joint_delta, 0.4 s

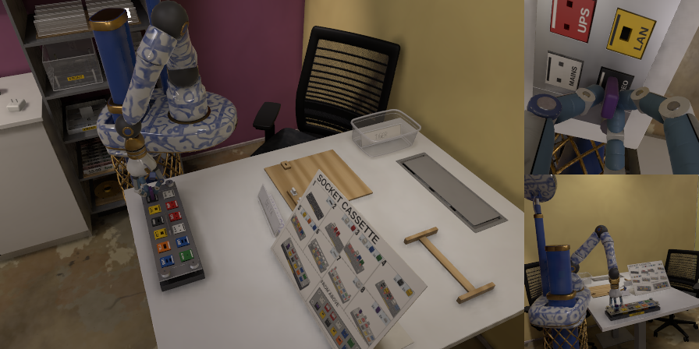R joints 68 38 -41 133 63 31 5, -6 -323 79, 6 -3 -100, -97 -24 -6, 11, tips 0 -16 147, 9 8 143, -8 9 143. Torso joints 526. Base. Camera 489 -1253 962, -10 76 -64, 99 11 -2

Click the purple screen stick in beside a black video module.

R501500501500501500499521t500491500i511504502m488504502 B500500500
